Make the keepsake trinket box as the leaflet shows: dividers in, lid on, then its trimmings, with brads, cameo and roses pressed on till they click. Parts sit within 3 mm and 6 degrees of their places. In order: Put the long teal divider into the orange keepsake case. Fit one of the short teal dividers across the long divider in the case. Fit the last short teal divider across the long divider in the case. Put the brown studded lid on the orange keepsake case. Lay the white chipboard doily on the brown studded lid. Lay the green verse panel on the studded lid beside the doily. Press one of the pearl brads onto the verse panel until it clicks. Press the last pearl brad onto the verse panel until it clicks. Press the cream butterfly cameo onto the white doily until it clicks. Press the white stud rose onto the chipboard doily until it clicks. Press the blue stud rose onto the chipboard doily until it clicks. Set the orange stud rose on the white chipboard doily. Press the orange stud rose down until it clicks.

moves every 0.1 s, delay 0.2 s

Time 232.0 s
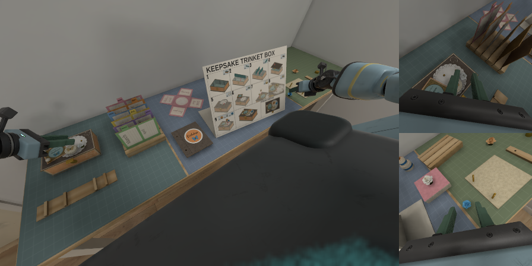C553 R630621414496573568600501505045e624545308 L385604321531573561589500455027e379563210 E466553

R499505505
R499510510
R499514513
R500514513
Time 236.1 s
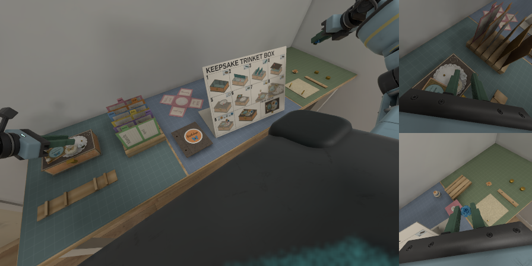C553 R628561427493573568599500510023e616542317 L385604321531573562590500455027e379563210 E466553

R454494506501505500500
R449500506502504500500
R447503507502503500500
R449503507503501500500
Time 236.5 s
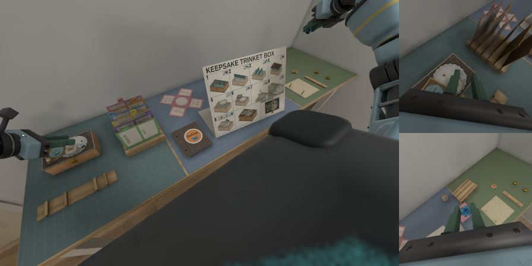C553 R613554429497572569600500504023e613543320 L385605321531573561589500455027e379563210 E466553

R451503507504499500500
R458503507504498501500
R468502506503498501500
R482501503
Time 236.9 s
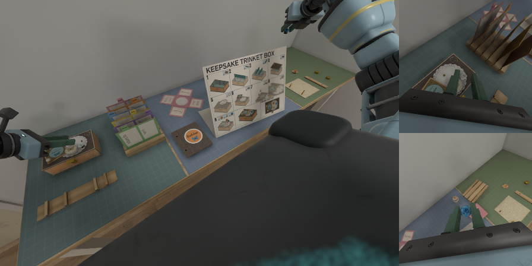C553 R590555432499569572600500502023e609545323 L385605321531573561589500455027e379563210 E466553

hold
hold
hold
hold
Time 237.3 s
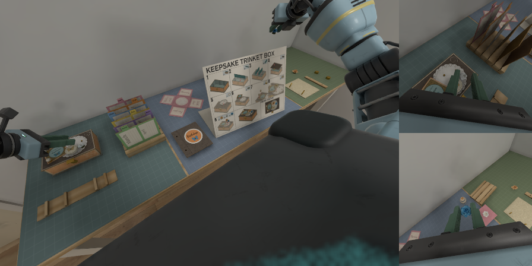C553 R581555434497567574600500503023e606547325 L385605321531573561589500455027e379563210 E466553

hold
B499503507
B496509519
B493516533
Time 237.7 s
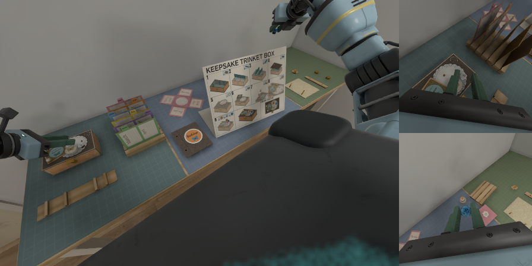C553 R582555434497567574600500503023e607547325 L385605321531573561589500455027e379563210 E466553

R497497497501500499500 B490523544
B488528554
B486531561
B485532566
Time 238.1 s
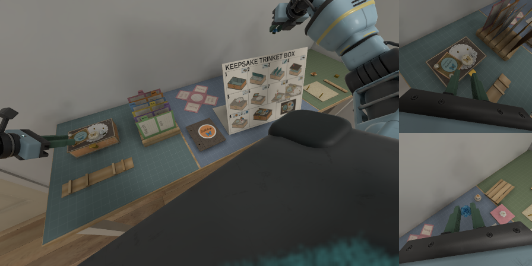C553 R581556433497567574600500504023e610547324 L385605321531573561590500455027e380563214 E466553

B484533568
B484532567
B485530563
B487527556
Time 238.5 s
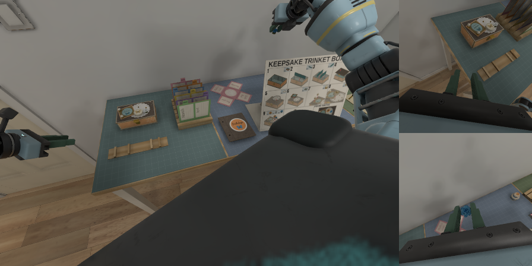C553 R581555433498567574600500504023e611547324 L385605321531573562590500455027e380563215 E466553

B490523547
B493518536
B495512524
B498505510
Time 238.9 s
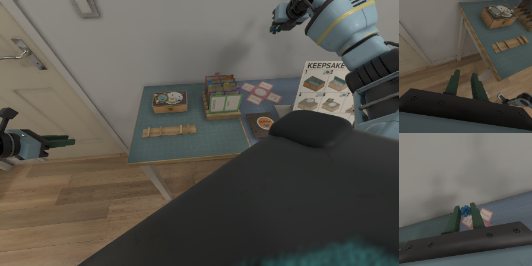C553 R582555433498567575600500503023e609547325 L385605321531572562589500455027e379563213 E466553

hold
R502502502
hold
hold
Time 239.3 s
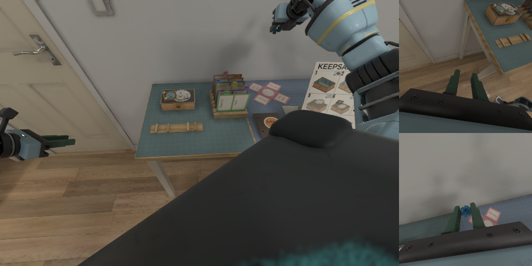C553 R582555433498567575600500503023e607547325 L385605321531573562589500455027e378563210 E466553

hold
hold
hold
hold
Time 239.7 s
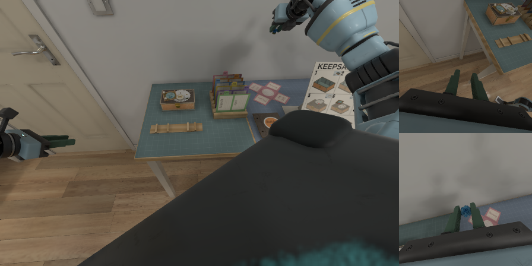C553 R581555434498567575600500504023e607547325 L385605321531573562589500455027e379563210 E466553

hold
R487500497
R474500494499500500500
R463500491498501500500
R456498490497501500500
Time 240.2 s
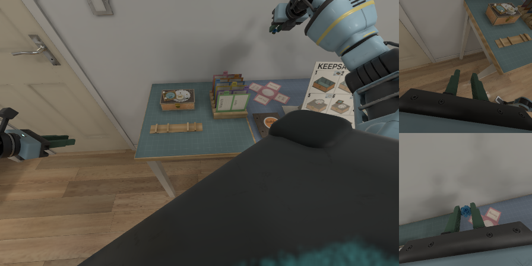C553 R579555433497566575600500504023e606547325 L385605321531573562589500455027e378563210 E466553

R451499489497501500500
R450499489498501500500
R450499488498501500500
R450498488497501500500
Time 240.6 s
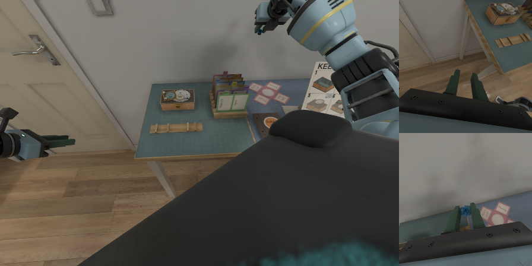C553 R561555429498569572600500502023e599549329 L385605321531573561589500455027e379563210 E466553

R449499488
R449500488499499500500
R450501487499498500500
R452502486500498500500
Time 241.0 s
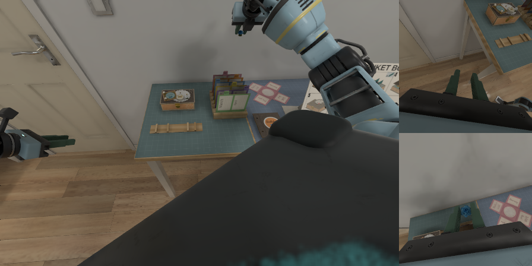C553 R539554423500571570600500501023e587550335 L385605321531573561589500455027e379563210 E466553

R455508487501498500500
R459517488500498500500
R465528490500498500500
R470536491
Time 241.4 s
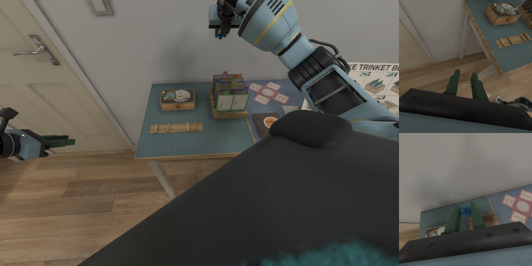C553 R519556417498571570600500504023e576551338 L385605321531573561589500455027e379563210 E466553

R474541492
R475544492499499500500
R475545493
R475545493
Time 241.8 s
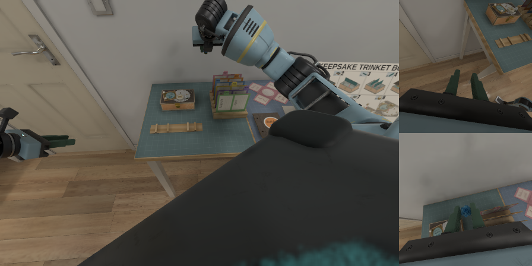C553 R505570413497571570600500505023e569558338 L385605321531573561589500455027e379563210 E466553

R475545492
R476544492e484515496
R476543493499500500500
R477540493e483511496
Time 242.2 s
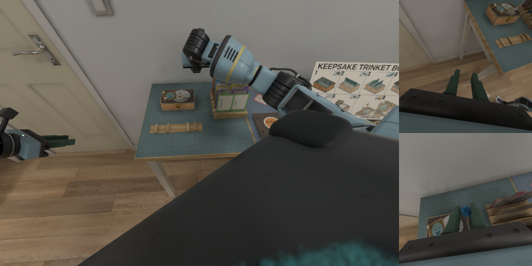C553 R494590410496572569600500506023e563567336 L385605321531573561589500455027e379563210 E466553

R480536493e486506498
R485527495
R492514498
hold
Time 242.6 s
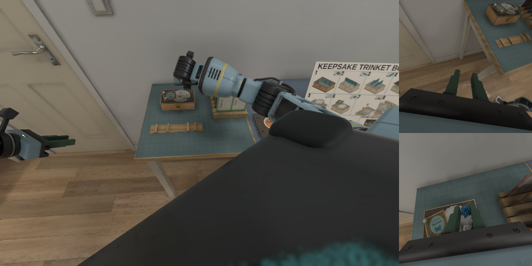C553 R484608407497573569600499506023e555571335 L385605321531573561589500455027e379563210 E466553

hold
hold
hold
R501503499
R502506499499500501500
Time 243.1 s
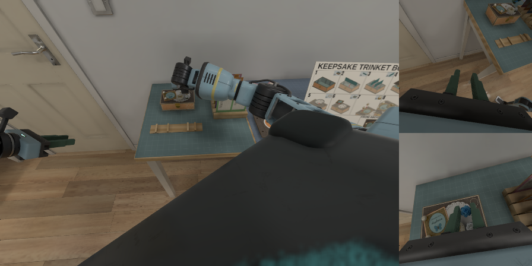C553 R482611406496573569600500506023e553572334 L385604321531573562589500455027e379563210 E466553

R502507499
R501506499
R500504499
hold
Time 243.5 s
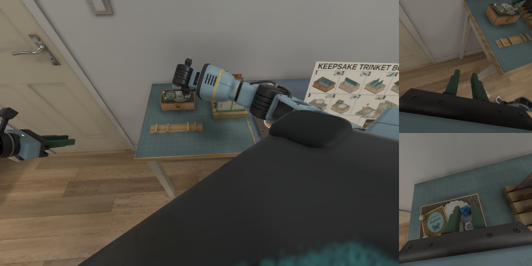C553 R483613406496573568600501505023e554573334 L385605321531573562589500455027e379563210 E466553

R500500500
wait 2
R500501500
R500502500
R500503500
R500504500
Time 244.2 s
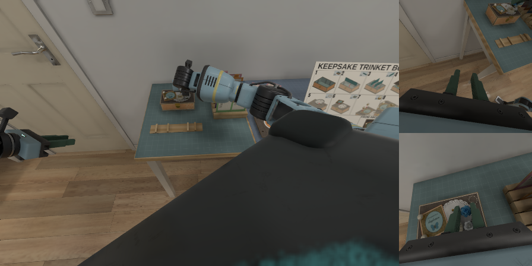C553 R483614405496573568600501506023e554573334 L385605321531573562589500455027e379563210 E466553

R500506500
R500507501
R500508501
R500511500e499499500
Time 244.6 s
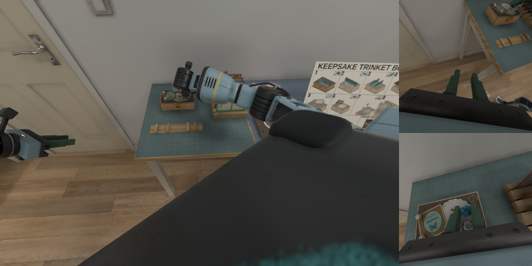C553 R483616406496573568600501506023e554574333 L385605321531573562589500455027e379563210 E466553

R500514500e499497501
R500517501e499499501
R501519501e498503499
R501521501
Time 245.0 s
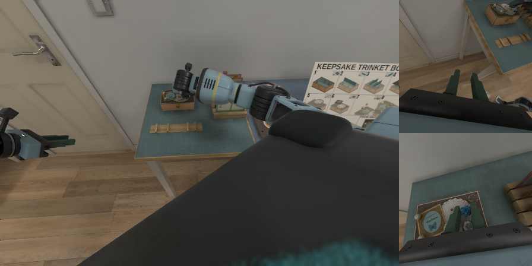C553 R482617406496572569600501505023e553573334 L385605321531572562590500455027e378563211 E466553

R501522501
hold
hold
hold
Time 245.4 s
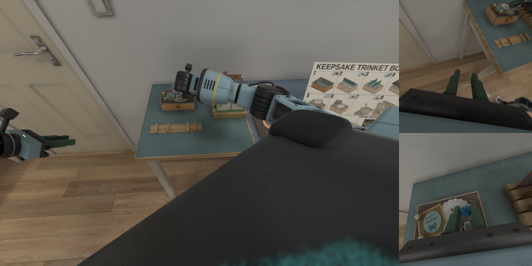C553 R482617407495571570600501505023e554573335 L385605322531572562589500455027e378564212 E466553

R500518501
R500516501
R501513501
R501509500
R501505500
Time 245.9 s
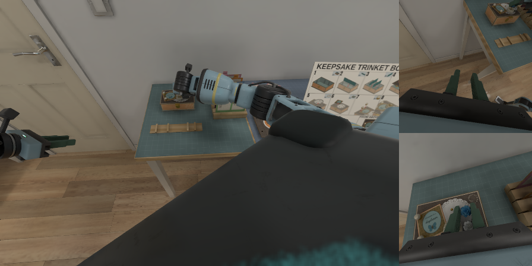C553 R482617407495571570600501505023e554573335 L385605321531573562589500455027e378564211 E466553

R500502500
R500499500
R500497500
R500497500499500500500
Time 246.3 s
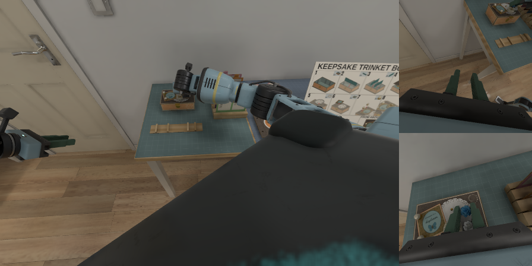C553 R483617406496573569600501506023e554573334 L385605321531573562589500455027e379563210 E466553

hold
hold
R500500500
hold
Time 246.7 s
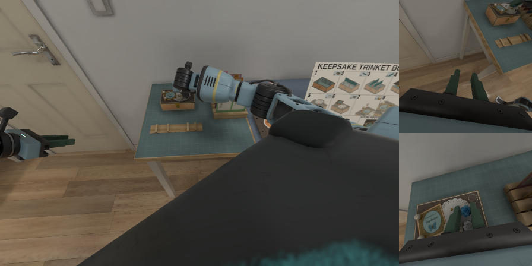C553 R482616406496574568600501506023e554572334 L385605321531573562589500455027e379563210 E466553

hold
R500501500
R500502500
hold
R500502499
R500502499
hold
